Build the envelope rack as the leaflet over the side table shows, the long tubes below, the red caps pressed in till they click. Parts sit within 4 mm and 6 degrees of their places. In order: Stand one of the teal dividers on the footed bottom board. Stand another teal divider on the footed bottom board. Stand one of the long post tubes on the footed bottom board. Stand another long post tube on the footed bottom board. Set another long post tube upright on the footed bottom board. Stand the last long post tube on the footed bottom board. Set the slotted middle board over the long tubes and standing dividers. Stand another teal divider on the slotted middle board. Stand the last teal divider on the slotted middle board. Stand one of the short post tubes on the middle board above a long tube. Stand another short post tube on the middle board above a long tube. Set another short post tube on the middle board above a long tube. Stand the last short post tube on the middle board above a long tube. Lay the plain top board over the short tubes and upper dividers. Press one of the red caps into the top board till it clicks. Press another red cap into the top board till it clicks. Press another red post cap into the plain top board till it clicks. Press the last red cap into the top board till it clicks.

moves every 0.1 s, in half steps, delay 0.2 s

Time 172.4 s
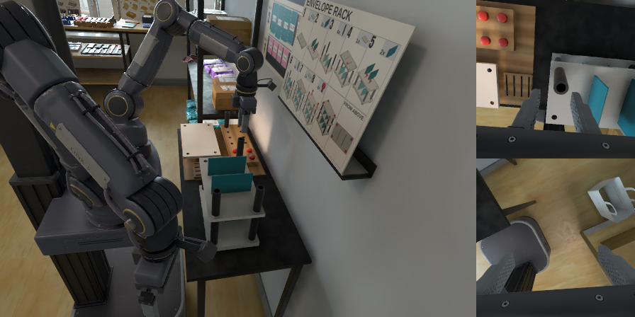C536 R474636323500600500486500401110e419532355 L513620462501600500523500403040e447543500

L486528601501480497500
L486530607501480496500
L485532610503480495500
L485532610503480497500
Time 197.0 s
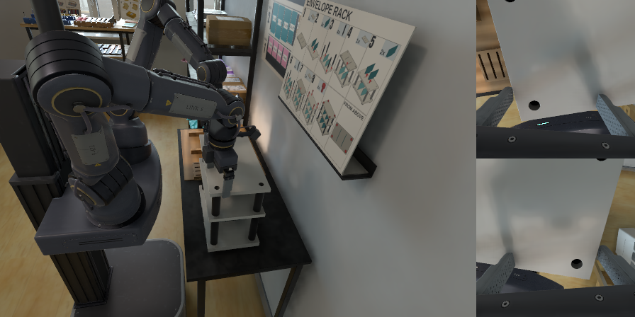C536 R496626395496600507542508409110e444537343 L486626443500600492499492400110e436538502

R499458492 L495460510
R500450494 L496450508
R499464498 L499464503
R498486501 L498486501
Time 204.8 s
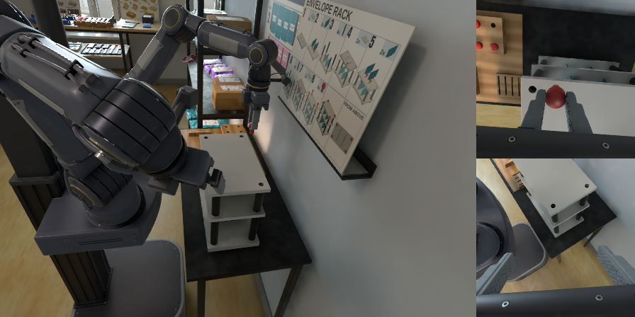C536 R485584346516581556596500472110e412532359 L522610445500600501520501402026e456546491

L509488396
L508488394e535534419
L511488396
L510490400
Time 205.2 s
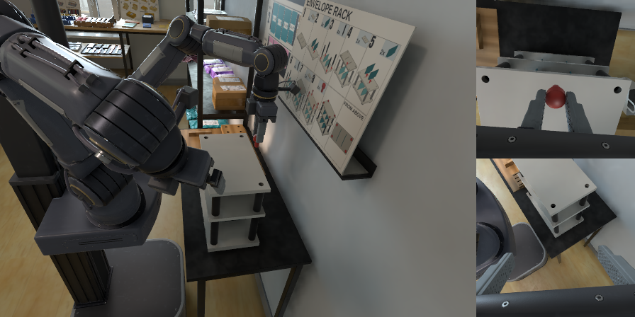C536 R485584346516581556596500472110e412532359 L524607419500600500520501402026e466553471

L507492405
L506506420
L505528444
L503540470
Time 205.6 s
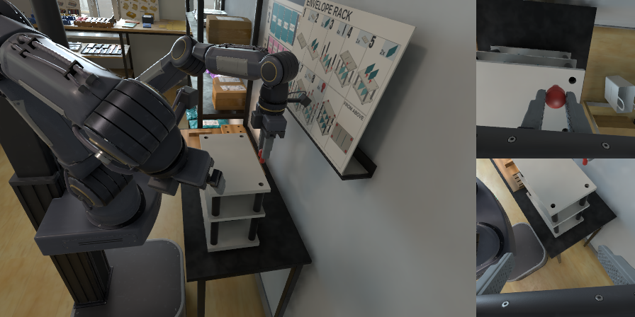C536 R485584346516581556596500472110e412532359 L526606398500600501520501402026e470562450

L501536489
L497524499
L496510501
hold
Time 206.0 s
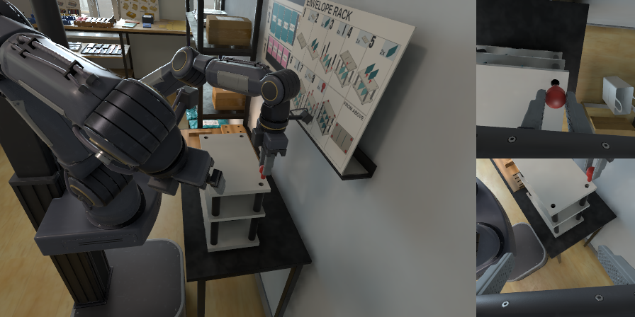C536 R485584346516581556596500472110e412532359 L527614394500600500520500402026e471565448

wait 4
L497498503
hold
hold
L499498503
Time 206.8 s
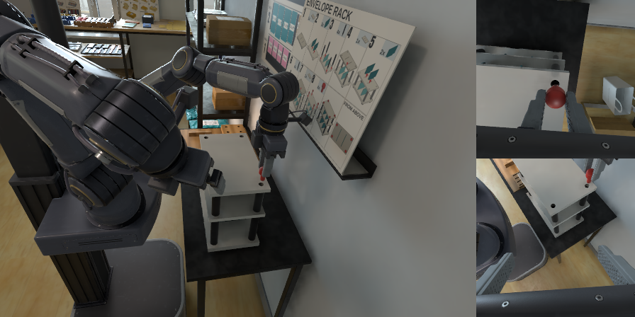C536 R485584346516581556596500472110e412532359 L527614394500600500520500402026e471565448

hold
L497500503
L497512503
L497524503
L496526501
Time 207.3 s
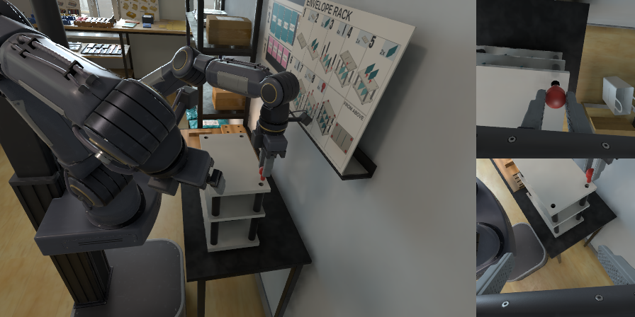C536 R485584346516581556596500472110e412532359 L527615394500600500520500402026e471565449

L498518501
L498510501
hold
hold
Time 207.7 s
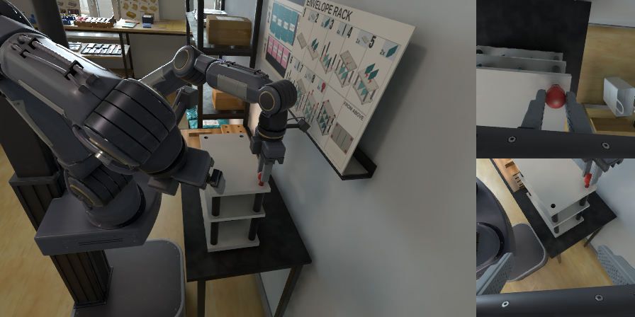C536 R485584346516581556596500472110e412532359 L527620394500600500520500402026e472565450

hold
L497506503
L497514503
L499518503
L498518501
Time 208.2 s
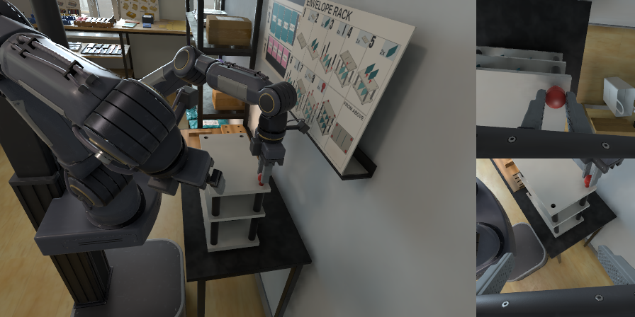C536 R485584346516581556596500472110e412532359 L527621394500600500520500402026e472565450

L498520501
L498518501
L497518503
L497524503
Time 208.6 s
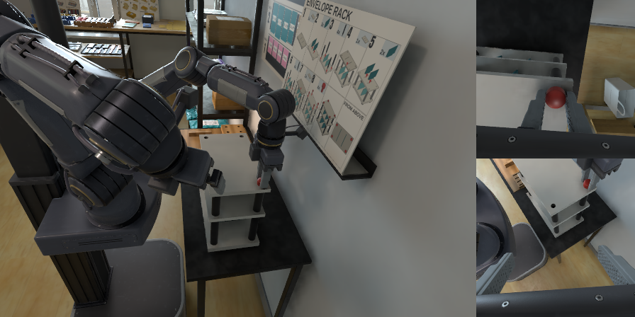C536 R485584346516581556596500472110e412532359 L527625394500600500520500402026e473566451

L499526503
L499528503
L499530503
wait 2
L499528503
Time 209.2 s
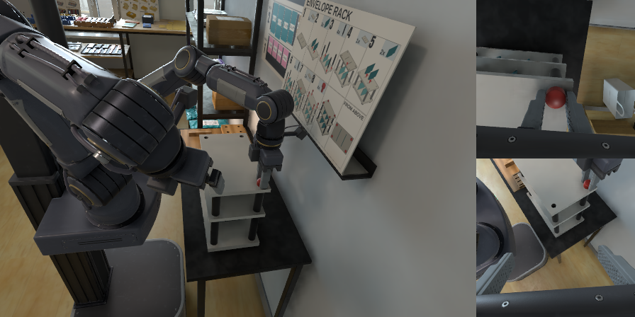C536 R484584346516581556596500472110e412532359 L527625394501600500521499402026e473566451

L499520503
L499510503
L499500503
L497492503
hold
L497492503
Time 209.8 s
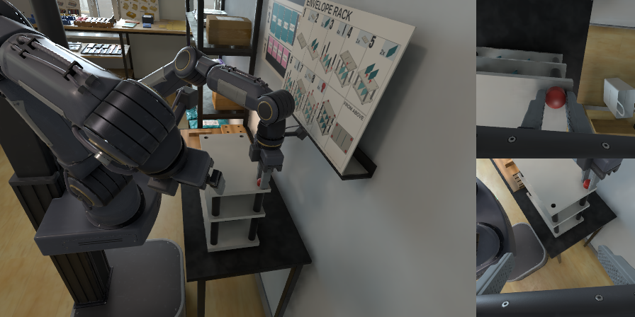C536 R485584346516581556596500472110e412532359 L527625394500600500520500402026e473566451

hold
hold
L497498503500500500517
L497502503
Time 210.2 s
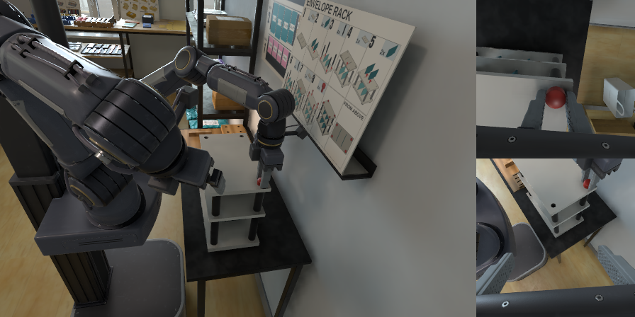C536 R485584346516581556596500472110e412532359 L527624394500600500520500402026e472565451

hold
hold
hold
hold
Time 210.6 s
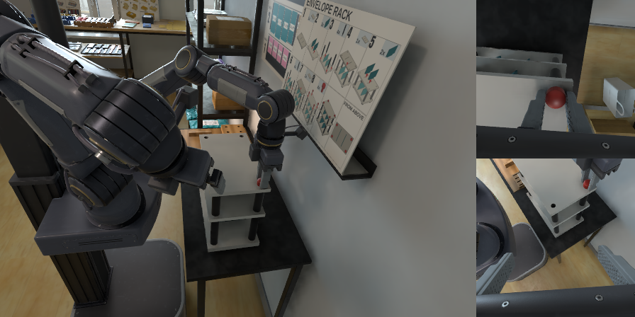C536 R485584346516581556596500472110e412532359 L527625394500600499520499402035e472565451

hold
L498496501
L496480501
L496462506
L496454514
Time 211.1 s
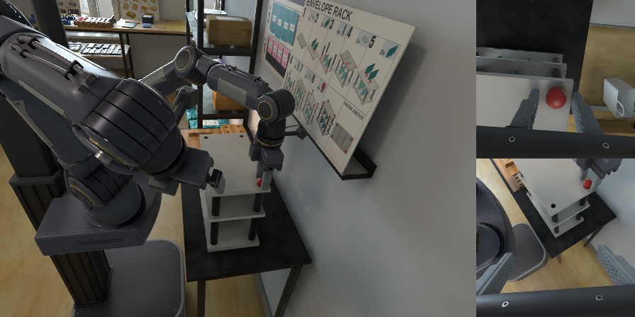C536 R485584346516581556596500472110e412532359 L527624394500600500520500402043e472565451

L496456527
L493472549e497476543
L489492571e495468569
L487502590e489464583
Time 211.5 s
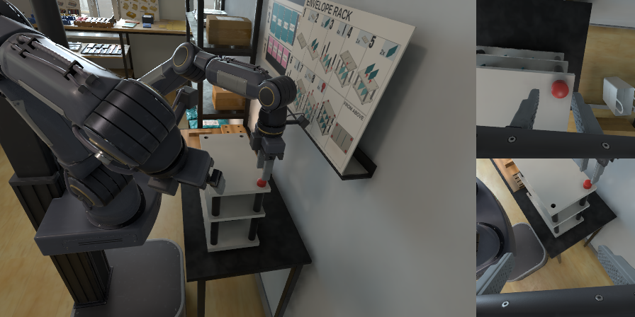C536 R485584346516581556596500472110e412532359 L527615398500600500520500402043e471561455

L485502604
L484504608
L484504608
L486504607
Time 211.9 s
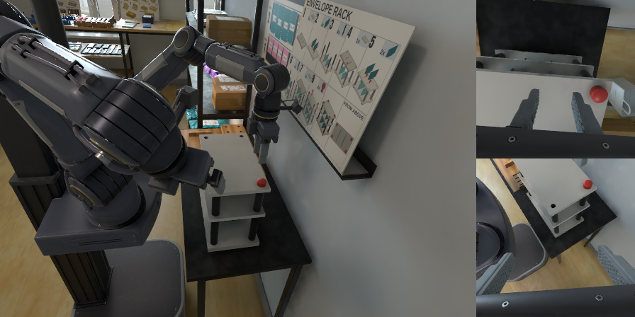C536 R485584346516581556596500472110e412532359 L525616415500600500520500402043e468555470

L486504607
L486504612
L485504610
L485504610e465490562
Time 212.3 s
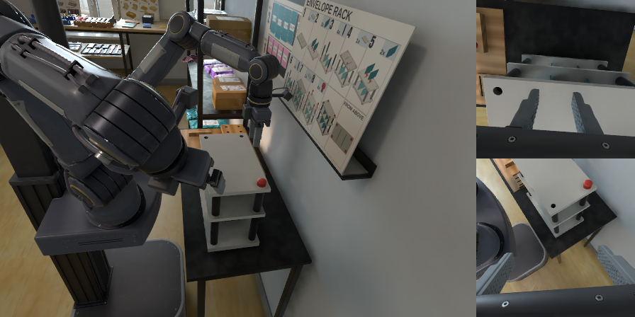C536 R485584346516581556596500472110e412532359 L522617438500600499520499402043e461549486

L485506610
L486506607
L486508599
L488516580
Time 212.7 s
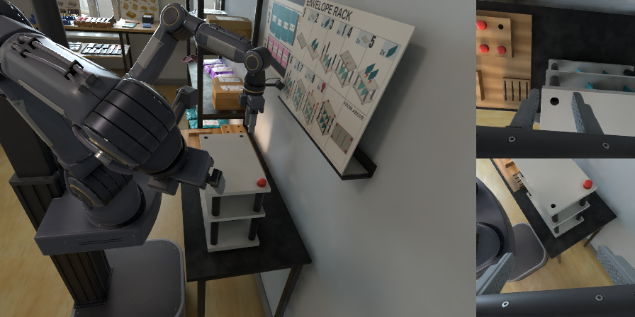C536 R485584346516581556596500472110e412532359 L519618461500600499520499402043e452546500

L490528560
L494550546
L495572542
L493588544
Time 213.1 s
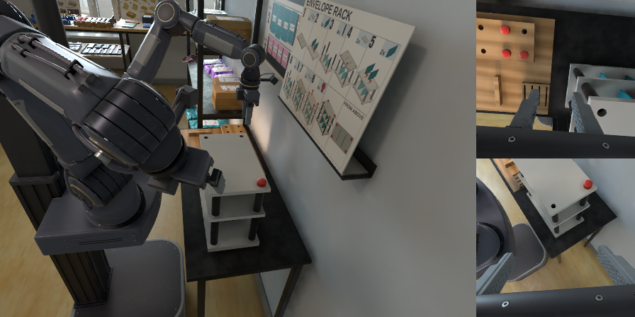C536 R485584346516581556596500472110e412532359 L517622478500600499520499402043e446545507

L492592547
L492594547e521530527
L492596547e524534530
L492598547
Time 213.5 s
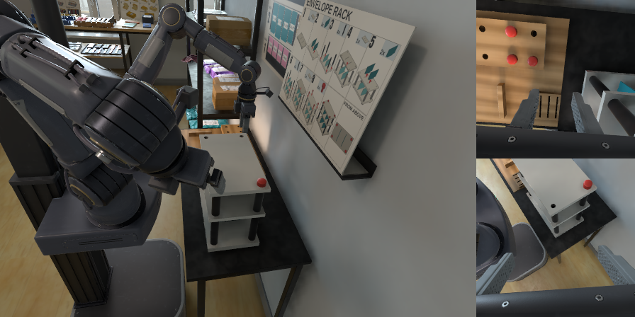C536 R485584346516581556596500472110e412532359 L517640488500600499520500402043e449549511

L492594547
L494588540
L495574529
L495556516
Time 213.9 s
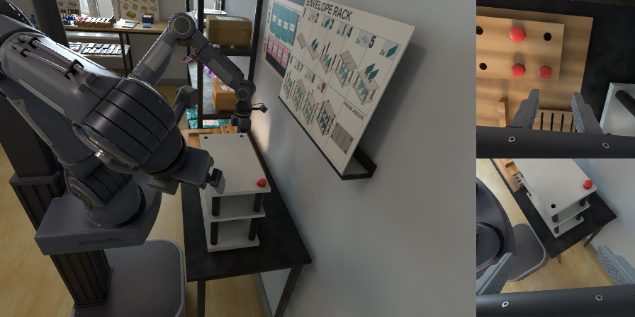C536 R485584346516581556596500472110e412532359 L515663499500600500520500402043e456559518

L496538508
L499518503
hold
hold
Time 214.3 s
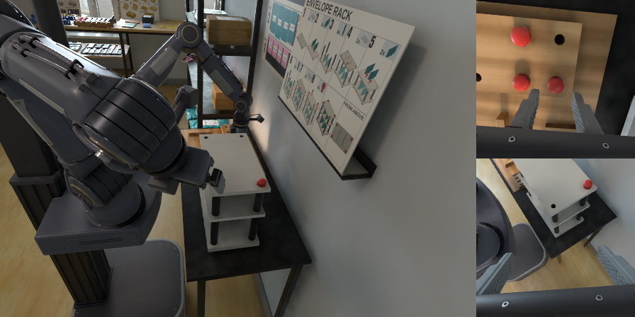C536 R485584346516581556596500472110e412532359 L515675502500600499520500402043e459563519

hold
hold
hold
L499500498
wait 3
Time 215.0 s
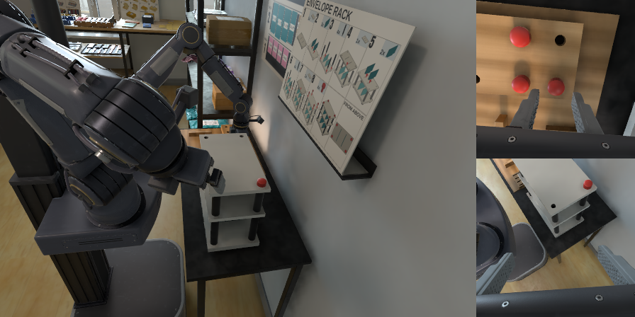C536 R485584346516581556596500472110e412532359 L515675502500600500520500402043e460563519

L498518501
L498536501
L498542501
L497534499
